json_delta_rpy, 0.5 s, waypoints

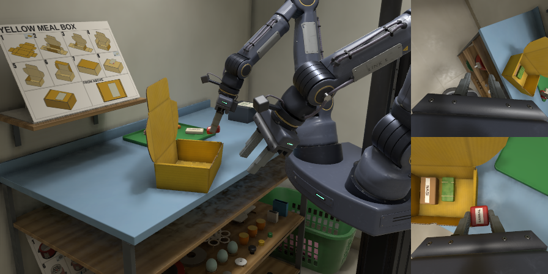R 370 -307 946, 32 -13 -94, -38 -92 -1, 39. L 456 175 1015, 42 -38 -82, 0 -91 42, 40. Base. Camera 815 947 1346, -30 -90 -31, -95 31 1

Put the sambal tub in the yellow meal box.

{"right": {"position": {"x": 65.9, "y": 106.5, "z": -25.6}, "rotation": {"roll": 0.3, "pitch": 2.1, "yaw": -6.9}, "grip": 0.33}, "left": {"position": {"x": 0.3, "y": 0.2, "z": -0.1}}, "base": {"forward": -0.1, "left": 0.0, "turn_left": 0.0}}
